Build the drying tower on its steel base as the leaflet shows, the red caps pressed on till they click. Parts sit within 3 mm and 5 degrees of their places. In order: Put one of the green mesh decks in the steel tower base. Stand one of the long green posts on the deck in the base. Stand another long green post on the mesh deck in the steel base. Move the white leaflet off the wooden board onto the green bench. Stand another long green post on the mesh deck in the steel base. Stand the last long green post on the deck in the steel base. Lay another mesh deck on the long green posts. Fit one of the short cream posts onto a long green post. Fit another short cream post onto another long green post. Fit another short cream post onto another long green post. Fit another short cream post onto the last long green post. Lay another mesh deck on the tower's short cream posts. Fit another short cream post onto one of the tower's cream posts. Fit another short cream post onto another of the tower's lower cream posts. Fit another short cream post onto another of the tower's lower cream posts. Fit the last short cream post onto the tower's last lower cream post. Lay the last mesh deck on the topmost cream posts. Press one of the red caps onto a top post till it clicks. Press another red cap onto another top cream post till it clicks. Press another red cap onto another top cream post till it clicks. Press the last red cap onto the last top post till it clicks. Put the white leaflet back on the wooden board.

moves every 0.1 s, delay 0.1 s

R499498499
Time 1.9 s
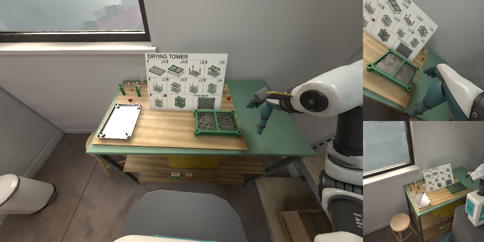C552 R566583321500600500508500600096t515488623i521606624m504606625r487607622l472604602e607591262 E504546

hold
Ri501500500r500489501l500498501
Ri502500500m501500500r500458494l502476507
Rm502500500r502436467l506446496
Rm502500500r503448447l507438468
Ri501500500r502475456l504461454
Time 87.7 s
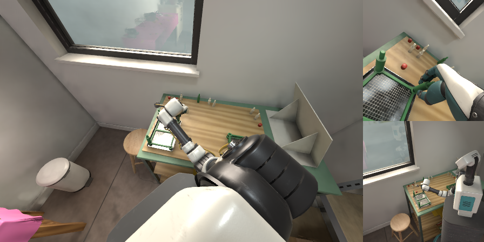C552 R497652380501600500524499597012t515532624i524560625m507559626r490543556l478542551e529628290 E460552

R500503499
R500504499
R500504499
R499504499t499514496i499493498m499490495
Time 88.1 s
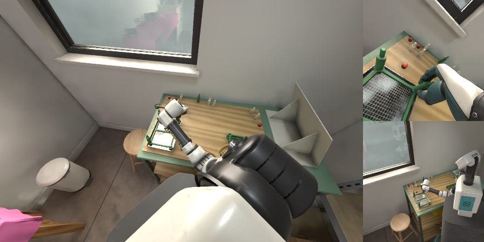C552 R497654380501600500524499597012t515532624i524560625m507559626r490543556l478542551e529628289 E460552

R499504499t499515495
R500503499
Rt500516495
hold
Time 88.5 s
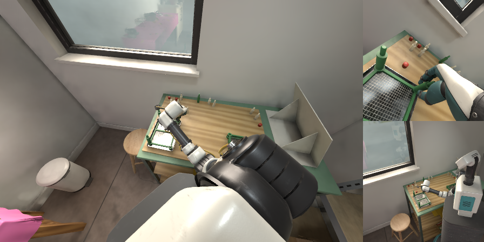C552 R497655380501600501524499597011t514532624i524559625m506558625r490543556l478542551e529628289 E460552

hold
R500499499t500508498i499497499m500495498
R500498499t500499500i500499500m500499500
Rt500498500i500502500m500502500
R500497499t500499500i500501500m500501500
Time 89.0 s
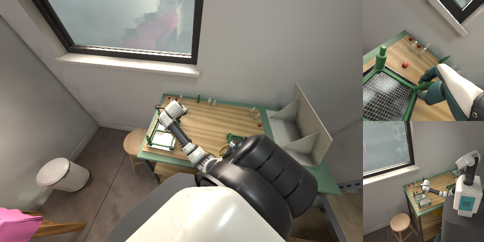C552 R497655380501600501524499597014t515531624i524560626m506559626r490543556l478542551e529628289 E460552

R500490499t500498500i500503500m500502500
R503482498t500496500i500504500m500504500
R515478499501502502500t500491500i500510500m500512500r500498504l500498504
R530480499501504504500t500494500m500510500r500499504l500499503
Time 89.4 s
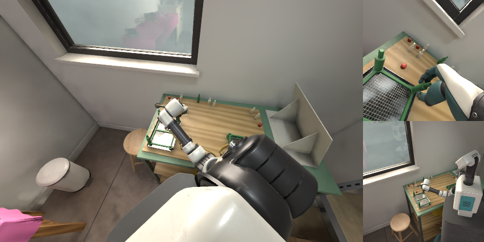C552 R498651380501600501525499597021t515528624i524564625m506563626r490543556l478542551e530628290 E460552

R545482502501505505500i499506500m500506500r500498507l501498506
R552482507501505505500l500499503
R552483514502505505500r500500504l500500503
R547484521502505506500r500500502l500500502
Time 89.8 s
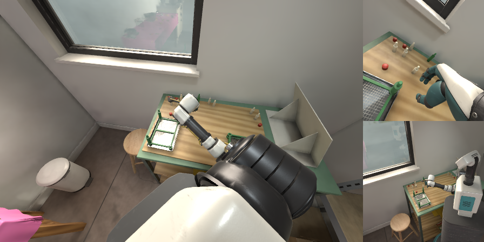C552 R515644382494600503531499595033t514523624i523571625m506571626r490541563l478539556e552624294 E460552

R541486530502505506500r500500502
R535488539502505506500
R527491548502505505500r500500502l501500501
R520494553502505505500
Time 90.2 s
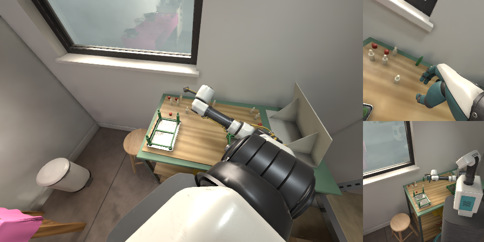C552 R531640395486599506538500593034t514523624i523571625m506571626r490541565l478540558e578604305 E460552

R512498556503505505500l500500501
R508502557503505505500
R503505556503505505500
R500508553503505505500
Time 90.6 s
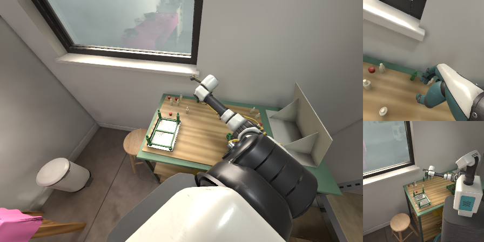C552 R537640418479597510544501590033t514523624i523571625m506571626r490541566l478540559e569603314 E460552

R498512542503504504500
R498513529503503502500
R498509515r500499500
R498503504
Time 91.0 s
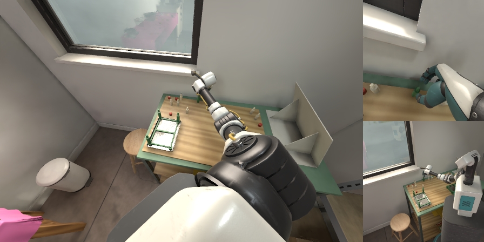C552 R537645434474596514549501587033t514523624i523571625m506571626r490541566l478540559e551602324 E460552

hold
hold
R499499498500500500500
hold
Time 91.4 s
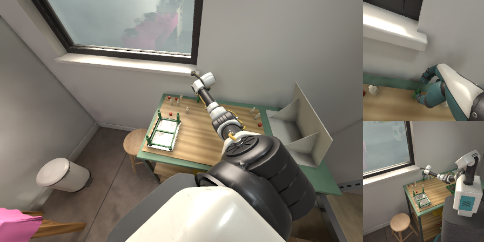C552 R537645435475596514549500587033t514523624i523571625m506571626r490540566l478540559e548602325 E460552

hold
R499507498
R499516498
R498527498
R499530499t501501500i500499500m500499500
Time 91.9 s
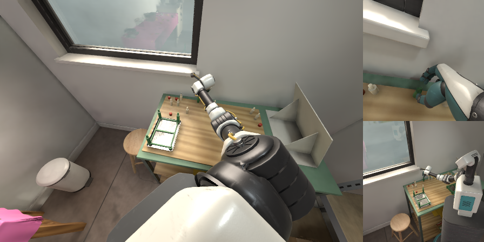C552 R537649435474596514549500587033t514523624i523571625m506571626r490540566l478540559e547603325 E460552

R498528498t501506499i500497499m500497499r500500499
R499521498t500505500i500495500m500495500
R499513498t500504500m500495500
R500507498t500503500i500497500m500495500
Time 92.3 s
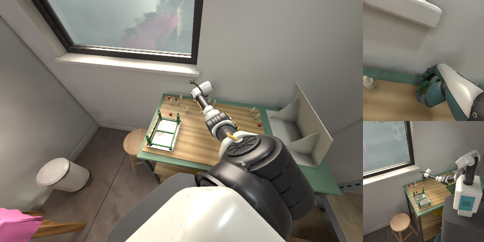C552 R536661435474596514549500587027t515527624i523569625m506568625r490540566l478540559e541603325 E460552

Rt500504500i500495500m500495500r500500501
Ri500495500m500495500
Rt500503500m500495500
Rt500501500i500495500m500499500
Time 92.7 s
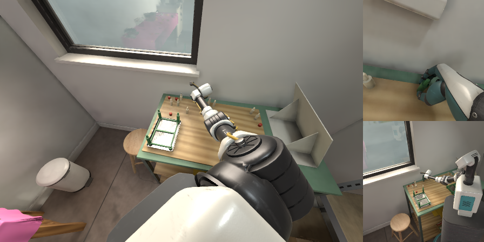C552 R536663435474596514549500587018t515530624i523563625m506562626r490540566l478540559e540603326 E460552

Rt500499500i500495500
Ri500495500
R500498498500500501500t500501500i500499500m500498500
Rt501508498i500499499m500496498r500500499
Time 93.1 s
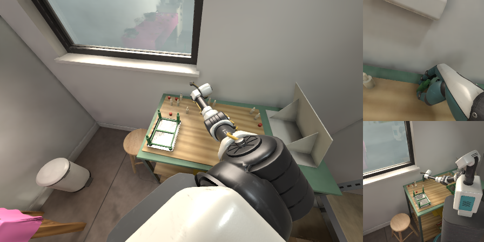C552 R536663435475596514549500587016t515529625i524558626m506562626r490540566l478540559e540603326 E460552

Rt501510498i500498499m500495498r500500497l501500497
Rt501511497i499497498
Rt500511497i499495498m499494498r500500497
Rt500511496m499493497r500500497l501500498
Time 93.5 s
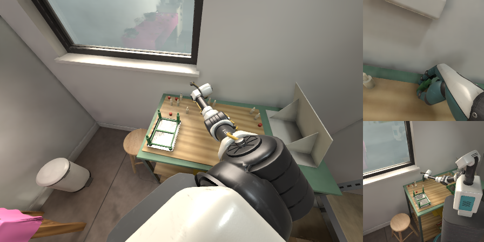C552 R536663435474595514549501587013t516532624i524558625m507561625r490540564l479540557e540603326 E460552

R500496497t500511497r500500497l500500498
Rr500500497l500500498
Rt500511497r500500497l500500498
Rt500512497l500501498
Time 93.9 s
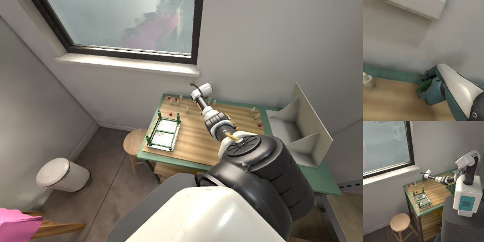C552 R536663435474595514549501587012t515532624i524558625m506561625r491540561l479540555e541603326 E460552

Ri499495499m500492497r500501497l500501498
Rt501513496l500501498
R499493498i499494498
R497485497500499499500r499501499l500501499
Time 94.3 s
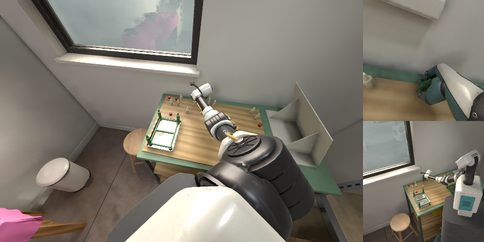C552 R536663435474595514549501587012t515532624i524558625m506561626r491540557l479541552e541603326 E460552

R491479492500496499500t500513496
R482479484500493499500t500514496m499491496r499502499
R475483475500492499500
R472487470500492499500t501515495
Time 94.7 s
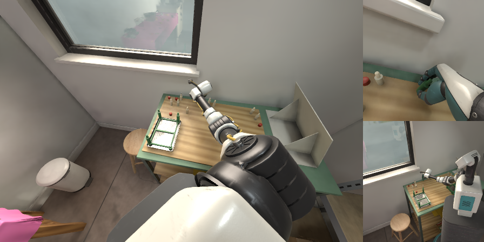C552 R531656431474596513543500590011t515533624i524557625m506561626r490542556l478542551e545606322 E460552

R475491470500493499500r500501499
R480494476499494499500m500490496
R487496484
hold
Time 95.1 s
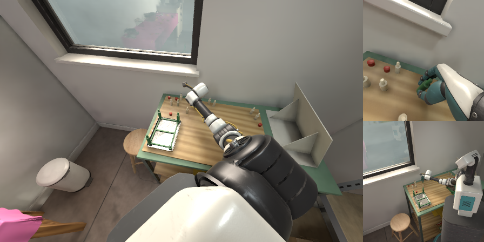C552 R522653421475596510535499594011t515533624i524557625m506561626r490543556l478542551e550611315 E460552

R499498497
hold
hold
hold
hold
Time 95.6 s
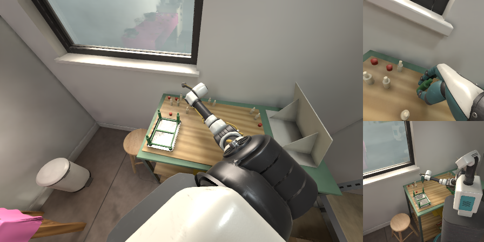C552 R522653420475596509535500594011t515533624i524557625m506561626r490543556l478542551e551612314 E460552

R499498499
R499499500
hold
hold
hold
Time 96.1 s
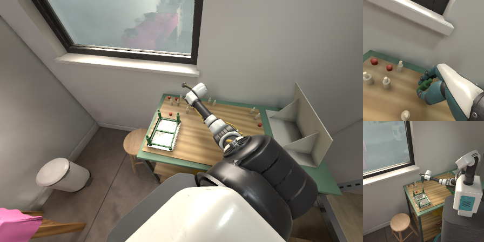C552 R522653420475596509535500594011t515533624i524557625m506561626r490543556l478542551e550612315 E460552

B500501499
B497507493
B492517480
R499495496501500500500 B486529466
B482539456
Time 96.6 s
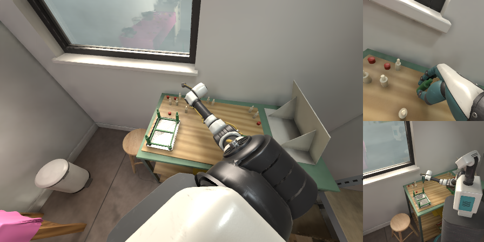C552 R521654419475596509535501594011t515533624i524557625m506561626r490543556l478542551e550612312 E460552

B480546449
R499497497 B480547447
B481546449
Rt500514495i498494498m500490495 B484538457
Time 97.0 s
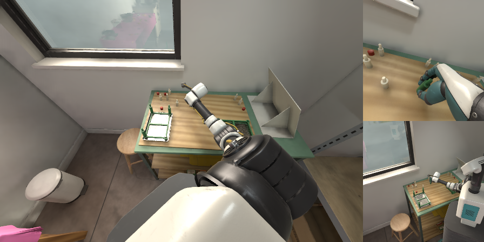C552 R521652420475596510535499594011t515533624i524557625m506561626r490543556l478542551e550612315 E460552

B487529466
B492517480
hold
hold
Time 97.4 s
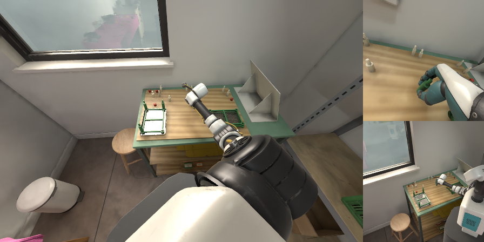C552 R522653421475596510535499594011t515532624i523557625m506560625r490543556l478542551e551612317 E460552

hold
hold
hold
hold
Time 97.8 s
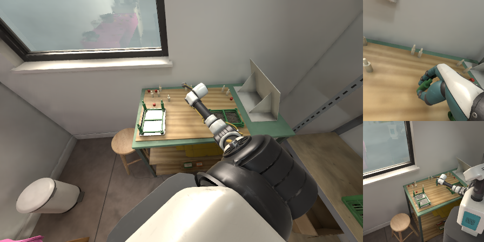C552 R522654420475596510535500594011t515532624i523557625m506560625r490543556l478542551e550612314 E460552

hold
hold
hold
hold
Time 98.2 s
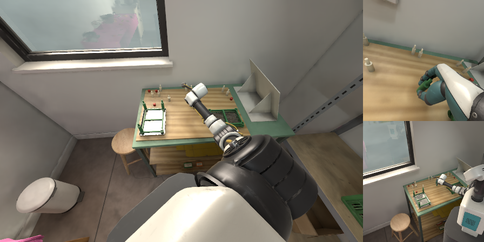C552 R522653420475596510535499594011t515532624i523557625m506560625r490543556l478542551e551612315 E460552

hold
R491497489500497500500
R481496479500494500500
R470496468500491499500
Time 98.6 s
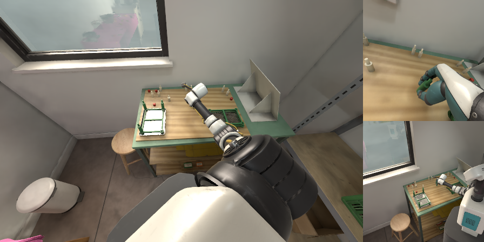C552 R521653419475596510534499594011t515532624i523557625m506560625r490543556l478542551e551612314 E460552

R464497463500488499500
R461498459500486499500
R461499458499485500500
R462497457499485500500
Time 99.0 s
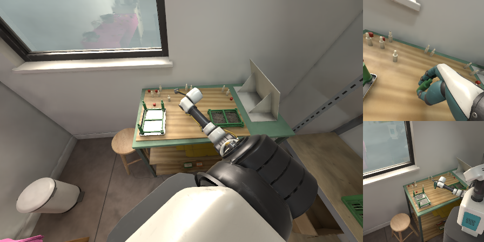C552 R507652405475597506519499598011t515532624i523557625m506560625r490543556l478542551e551618306 E460552

R464496456499485499500t499515495
R465495455500486499500
R465494455500486500500
R465493454499487500500
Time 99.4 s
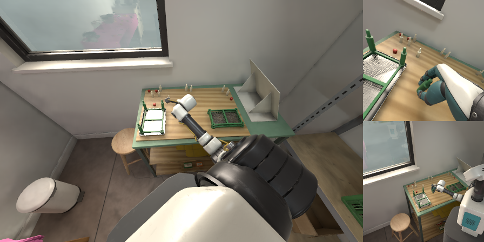C552 R493651388475597500499499600011t514532624i523557625m506560625r490543556l478542551e546624296 E460552

R465493455499487499500
R466495456500488499500
R467496459500488500500
R474499466499491500500
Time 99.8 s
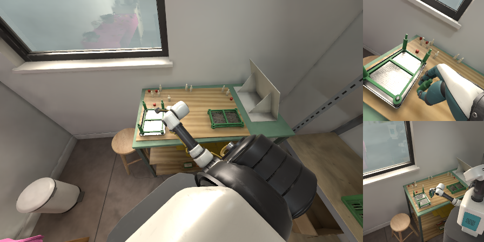C552 R479649370477597496481499598011t514533624i523557625m506561625r490543556l478542551e535630284 E460552

R481501476499494500500
R490502487
R496500495
hold
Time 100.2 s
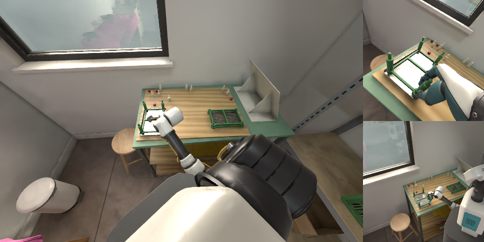C552 R471650360477597493472500596011t514533624i523557625m506561625r490543556l478542551e526631275 E460552

hold
hold
hold
R499499499
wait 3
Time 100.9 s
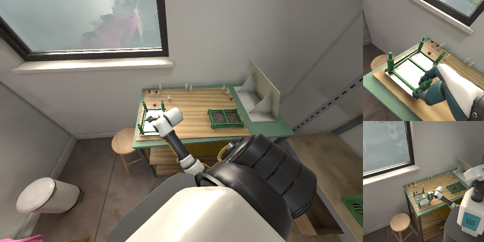C552 R471650360477597493472500596011t514533624i523557625m506561625r490543556l478542551e526631275 E460552

R499499499501498500500
R498499500503496499500
R498499500504494499500t501515495
R497499500504493499500
R497500500504493499500
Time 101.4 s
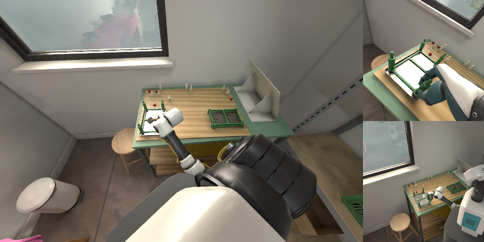C552 R470650360478597495468497595011t514533624i523557625m506561625r490543556l478542551e527632274 E460552

R497500500504494499500
R498501499503495499500
R499502499
R500504499
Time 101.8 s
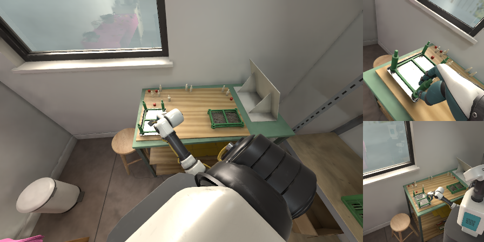C552 R470651360480598498460493591011t514533624i523557625m506561625r490543556l478542551e527632274 E460552

R500505499
R499505499
R499506499
R499499499500500500500
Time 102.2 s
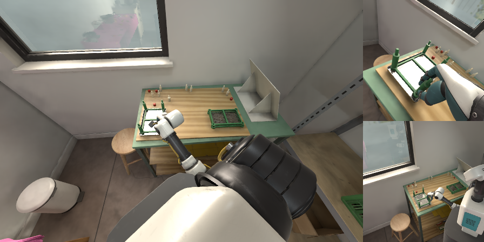C552 R470652361480598499459493591011t514533624i523557625m506561625r490543556l478542551e528632274 E460552

R500498499
hold
hold
hold
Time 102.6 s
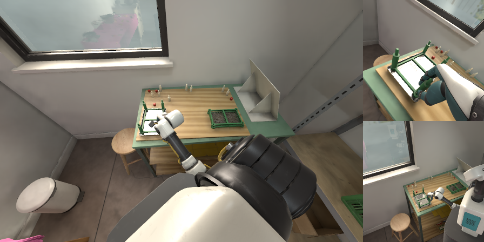C552 R470652360480598499459493591011t514533624i523557625m506561625r490543556l478542551e528632274 E460552

hold
hold
R499497499500500499500
R499495499
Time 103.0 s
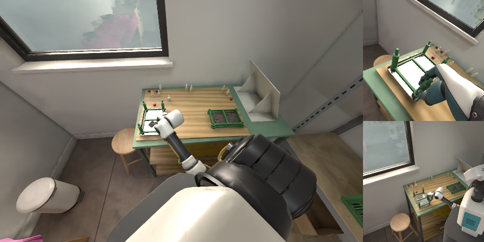C552 R470652360480598499459493591011t514533624i523557625m506561625r490543556l478542551e528632274 E460552

R499494498499500501500
hold
R500498498498500502500
R500498498498500502500
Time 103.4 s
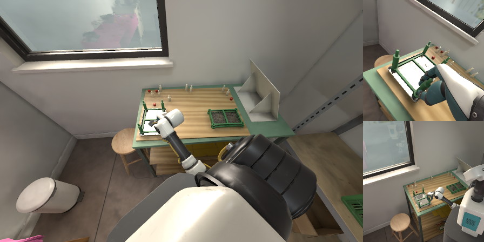C552 R470651360479598498459493591011t514533624i523557625m506561625r490543556l478542551e528632274 E460552

R500500498
R499503498
R499505499
R499505499
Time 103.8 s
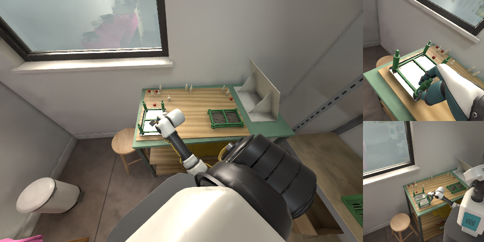C552 R470652359477597496459494591011t514533624i523557625m506561625r490543556l478542551e529632274 E460552

R499504499
R500504499
R500505499
R500505499
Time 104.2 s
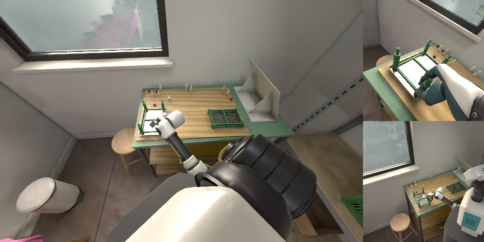C552 R469654359477597496459494591011t514533624i523557625m506561625r490543556l478542551e530632274 E460552

R499503499
hold
hold
R499499499t501508498i500497499m500494497
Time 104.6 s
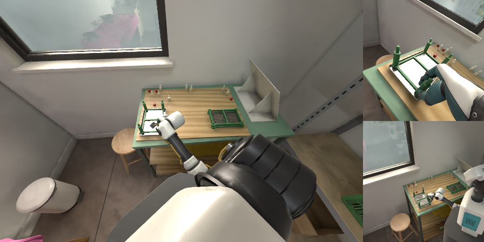C552 R469655360477597496459494591011t514533624i523557625m506561625r490543556l478542551e530632273 E460552

R499498499t500501500i500499500m500499500
Rt500498500i500502500m500502500
R499497499t500499500i500501500m500501500
R500491499t500498500i500503500m500502500
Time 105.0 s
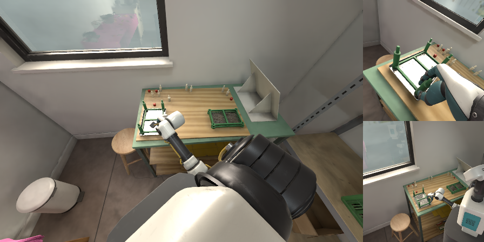C552 R470655359477597496459494591015t514531624i523558625m506563625r490543556l478542551e530632273 E460552

R502484501t500497500i500504500m500503500
R508484506500504499500
R515489511500509499500t500499500i500505500r500499502l500499501
R524494516500514498500l500500502
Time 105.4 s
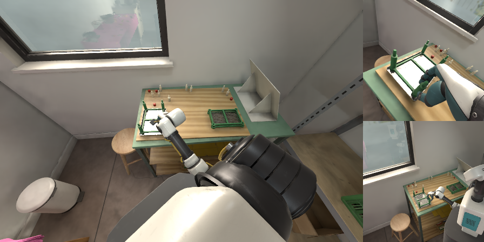C552 R472651361478597496462495592021t514528624i523562625m506566625r490543556l478542551e531632275 E460552

R530495519500518498500t501500500i500503500r500498506l500499503
R534496522500520497500t501499500r500499504
R536497522500520497500l501498505
R537497522500520497500r500500502
